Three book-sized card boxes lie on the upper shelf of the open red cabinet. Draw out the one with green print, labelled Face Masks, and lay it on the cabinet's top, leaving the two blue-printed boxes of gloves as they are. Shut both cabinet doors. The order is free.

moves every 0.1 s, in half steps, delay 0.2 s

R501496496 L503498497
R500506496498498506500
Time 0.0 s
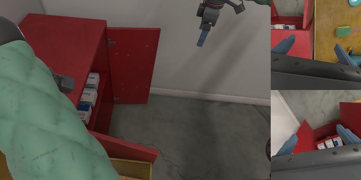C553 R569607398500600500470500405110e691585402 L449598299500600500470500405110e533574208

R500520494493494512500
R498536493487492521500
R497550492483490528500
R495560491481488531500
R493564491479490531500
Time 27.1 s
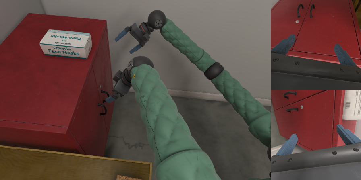C553 R488652434425564483437423487110e629690431 L481652361453585523463504407110e537576227

hold
hold
hold
hold
hold
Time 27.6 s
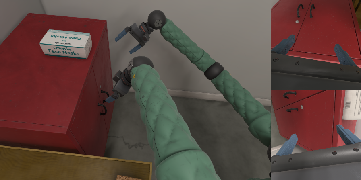C553 R488652434425564483437423487110e629690431 L481652361453585523463504407110e537576227

hold
hold
hold
hold
hold
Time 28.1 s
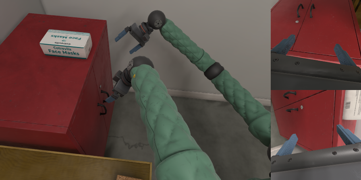C553 R488652434425564483437423487110e629690431 L481652361453585523463504407110e537576227

done
